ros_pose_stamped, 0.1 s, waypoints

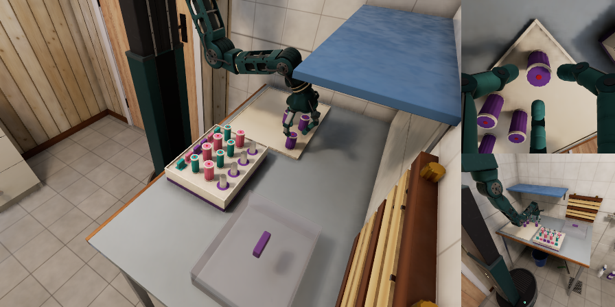R 561 9 934, 0 -1 -100, -95 -32 1, 52, tips 0 -35 152, 29 17 152, -30 17 152. Base. Camera 776 -705 1468, -41 60 -68, 81 59 4
pose: {position: {x: 0.5608, y: 0.0095, z: 0.9337}, orientation: {x: 0.813, y: -0.582, z: 0.001, w: 0.004}}
gripper: {position: 0.0520}
thumb: {thumb_x: 0.0000, thumb_y: -0.0346, thumb_z: 0.1522}
index: {index_x: 0.0295, index_y: 0.0170, index_z: 0.1521}
middle: {middle_x: -0.0297, middle_y: 0.0172, middle_z: 0.1522}
base: {forward: 0.0000, left: 0.0000, turn_left: 0.000}

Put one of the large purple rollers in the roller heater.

pose: {position: {x: 0.5603, y: 0.0091, z: 0.9289}, orientation: {x: 0.813, y: -0.582, z: 0.003, w: 0.002}}
gripper: {position: 0.0514}
thumb: {thumb_x: 0.0000, thumb_y: -0.0347, thumb_z: 0.1522}
index: {index_x: 0.0302, index_y: 0.0171, index_z: 0.1518}
middle: {middle_x: -0.0295, middle_y: 0.0167, middle_z: 0.1519}
base: {forward: 0.0006, left: 0.0000, turn_left: 0.000}
